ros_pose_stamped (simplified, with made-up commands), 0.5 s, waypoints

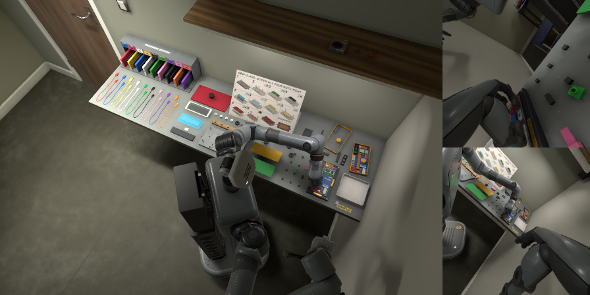R 276 -318 1179, -4 -24 -97, 65 73 -21, 96, tips 17 -13 122, 29 106 123, 6 107 125, -18 107 121. L 488 60 831, 28 -30 -91, 54 83 -10, 15, tips 17 -23 107, 26 -65 109, 6 -44 72, -13 -40 63. Base. Camera 14 -427 2304, 2 48 -88, 98 -20 -8
right_pose: {position: {x: 0.2762, y: -0.3175, z: 1.1792}, orientation: {x: 0.349, y: 0.929, z: -0.120, w: 0.024}}
right_gripper: {position: 0.0960}
right_thumb: {thumb_x: 0.0169, thumb_y: -0.0127, thumb_z: 0.1219}
right_index: {index_x: 0.0291, index_y: 0.1060, index_z: 0.1235}
right_middle: {middle_x: 0.0056, middle_y: 0.1070, middle_z: 0.1246}
right_ring: {ring_x: -0.0180, ring_y: 0.1068, ring_z: 0.1211}
left_pose: {position: {x: 0.4884, y: 0.0605, z: 0.8308}, orientation: {x: 0.267, y: 0.940, z: -0.107, w: 0.182}}
left_gripper: {position: 0.0151}
left_thumb: {thumb_x: 0.0173, thumb_y: -0.0230, thumb_z: 0.1075}
left_index: {index_x: 0.0256, index_y: -0.0655, index_z: 0.1092}
left_middle: {middle_x: 0.0056, middle_y: -0.0438, middle_z: 0.0717}
left_ring: {ring_x: -0.0132, ring_y: -0.0404, ring_z: 0.0634}
base: {forward: 0.0000, left: 0.0000, turn_left: 0.000}

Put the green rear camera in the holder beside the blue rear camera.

right_pose: {position: {x: 0.2760, y: -0.3174, z: 1.1796}, orientation: {x: 0.349, y: 0.929, z: -0.120, w: 0.024}}
right_thumb: {thumb_x: 0.0168, thumb_y: -0.0127, thumb_z: 0.1219}
right_index: {index_x: 0.0291, index_y: 0.1059, index_z: 0.1235}
left_pose: {position: {x: 0.4683, y: 0.0887, z: 0.8447}, orientation: {x: 0.174, y: 0.974, z: -0.060, w: 0.132}}
left_gripper: {position: 0.0123}
left_thumb: {thumb_x: 0.0174, thumb_y: -0.0264, thumb_z: 0.1079}
left_index: {index_x: 0.0256, index_y: -0.0657, index_z: 0.1084}
left_middle: {middle_x: 0.0056, middle_y: -0.0441, middle_z: 0.0745}
left_ring: {ring_x: -0.0133, ring_y: -0.0408, ring_z: 0.0662}
